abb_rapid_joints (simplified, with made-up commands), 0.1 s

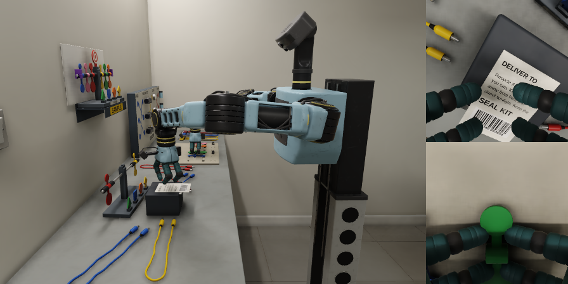R joints 89 75 -111 64 -81 70 -101, 447 -582 1, 0 0 -100, -1 -100 0, 12, tips 19 -14 108, 19 14 108, -19 10 108, -19 -10 108. L joints 100 26 -105 87 -81 80 -1, 506 85 99, 0 0 -100, 49 -87 0, 24, tips 19 20 109, 19 -20 109, -19 -20 109, -19 21 109. Torso joints 692. Base. Camera 362 1010 470, -1 -97 -24, -100 1 0
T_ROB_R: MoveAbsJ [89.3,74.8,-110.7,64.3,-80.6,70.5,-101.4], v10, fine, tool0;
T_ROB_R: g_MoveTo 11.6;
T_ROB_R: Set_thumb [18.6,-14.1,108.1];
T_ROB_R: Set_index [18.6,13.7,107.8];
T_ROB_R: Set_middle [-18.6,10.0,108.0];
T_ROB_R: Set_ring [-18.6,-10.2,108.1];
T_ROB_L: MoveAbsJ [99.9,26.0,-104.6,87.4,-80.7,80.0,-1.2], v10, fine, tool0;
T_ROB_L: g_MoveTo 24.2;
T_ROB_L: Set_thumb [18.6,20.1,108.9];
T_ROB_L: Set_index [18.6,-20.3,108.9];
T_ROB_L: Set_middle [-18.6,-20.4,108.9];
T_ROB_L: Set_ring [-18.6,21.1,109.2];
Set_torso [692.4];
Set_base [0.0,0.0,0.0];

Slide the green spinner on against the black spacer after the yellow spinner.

T_ROB_R: MoveAbsJ [92.0,76.0,-109.7,67.1,-82.6,73.6,-99.5], v150, fine, tool0;
T_ROB_R: g_MoveTo 0.0;
T_ROB_R: Set_thumb [18.6,-13.1,107.1];
T_ROB_R: Set_index [18.6,11.7,106.8];
T_ROB_R: Set_middle [-18.6,7.0,106.0];
T_ROB_R: Set_ring [-18.6,-6.2,106.1];
T_ROB_L: MoveAbsJ [99.9,26.2,-104.7,87.6,-80.7,79.9,-1.2], v10, fine, tool0;
T_ROB_L: g_MoveTo 24.4;
T_ROB_L: Set_thumb [18.6,20.4,108.6];
T_ROB_L: Set_index [18.6,-20.2,109.0];
T_ROB_L: Set_middle [-18.6,-21.2,109.3];
T_ROB_L: Set_ring [-18.6,21.3,109.3];
Set_base [-0.1,-0.2,0.0];
